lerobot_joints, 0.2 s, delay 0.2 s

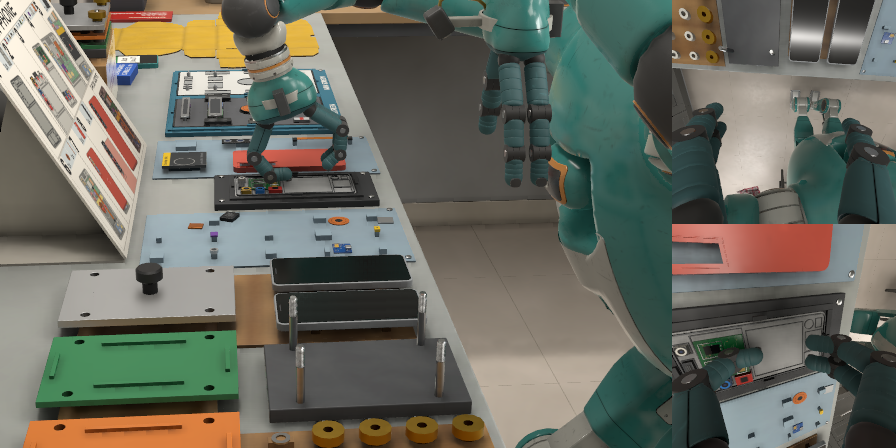R joints 110 73 -71 106 112 -99 -119, 441 -212 16, -32 1 -95, -95 1 32, 41, tips 0 -30 129, 12 29 131, -12 29 131. L joints 134 93 -52 134 -44 106 -8, 293 228 200, 0 0 -100, 0 -100 0, 126, tips 0 75 145, 12 -74 147, -12 -74 147. Torso joints 337. Base. Camera 561 1205 526, -10 -92 -38, -99 11 1
{"right_j1.pos": 109.9, "right_j2.pos": 73.1, "right_j3.pos": -71.0, "right_j4.pos": 106.1, "right_j5.pos": 112.0, "right_j6.pos": -98.7, "right_j7.pos": -119.5, "right_grip.pos": 33, "right_thumb_x.pos": 0.0, "right_thumb_y.pos": -29.7, "right_thumb_z.pos": 129.3, "right_index_x.pos": 11.5, "right_index_y.pos": 28.9, "right_index_z.pos": 130.6, "right_middle_x.pos": -11.5, "right_middle_y.pos": 29.0, "right_middle_z.pos": 130.8, "left_j1.pos": 133.7, "left_j2.pos": 93.4, "left_j3.pos": -52.0, "left_j4.pos": 134.4, "left_j5.pos": -43.7, "left_j6.pos": 106.5, "left_j7.pos": -7.9, "left_grip.pos": 100, "left_thumb_x.pos": 0.0, "left_thumb_y.pos": 75.1, "left_thumb_z.pos": 145.4, "left_index_x.pos": 11.5, "left_index_y.pos": -74.0, "left_index_z.pos": 146.6, "left_middle_x.pos": -11.5, "left_middle_y.pos": -74.0, "left_middle_z.pos": 146.6, "t1.pos": 337.1, "forward.pos": 0.0, "left.pos": 0.0, "turn_left.pos": 0.0}

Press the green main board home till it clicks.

{"right_j1.pos": 109.4, "right_j2.pos": 73.8, "right_j3.pos": -71.2, "right_j4.pos": 106.2, "right_j5.pos": 112.0, "right_j6.pos": -98.6, "right_j7.pos": -120.1, "right_grip.pos": 33, "right_thumb_x.pos": 0.0, "right_thumb_y.pos": -30.5, "right_thumb_z.pos": 130.2, "right_index_x.pos": 11.5, "right_index_y.pos": 28.7, "right_index_z.pos": 130.7, "right_middle_x.pos": -11.5, "right_middle_y.pos": 29.0, "right_middle_z.pos": 130.9, "left_j1.pos": 133.7, "left_j2.pos": 93.3, "left_j3.pos": -52.1, "left_j4.pos": 134.5, "left_j5.pos": -43.8, "left_j6.pos": 106.4, "left_j7.pos": -7.9, "left_grip.pos": 100, "left_thumb_x.pos": 0.0, "left_thumb_y.pos": 75.1, "left_thumb_z.pos": 145.4, "left_index_x.pos": 11.5, "left_index_y.pos": -74.0, "left_index_z.pos": 146.6, "left_middle_x.pos": -11.5, "left_middle_y.pos": -74.0, "left_middle_z.pos": 146.6, "t1.pos": 337.5, "forward.pos": 0.1, "left.pos": 0.0, "turn_left.pos": 0.0}
